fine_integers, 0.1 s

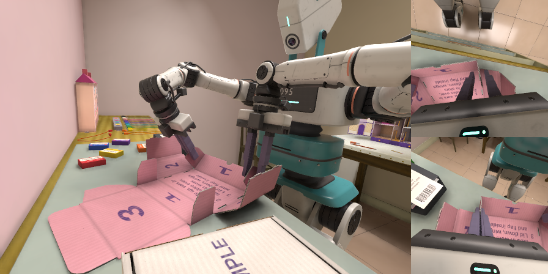R 408 -141 863, -58 -10 -81, -18 98 0, 2. L 356 79 866, 14 3 -99, -18 98 0, 30. Base. Camera 767 433 1072, -56 -80 -21, -82 56 6
40826,-14144,86273,2269,-25093,666,198,35602,7858,86628,-2728,29899,196,2999,0,0,0

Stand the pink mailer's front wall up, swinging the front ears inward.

40767,-14153,86165,2286,-25028,676,0,35628,7856,86620,-2728,29901,196,0,-4,-1,-2
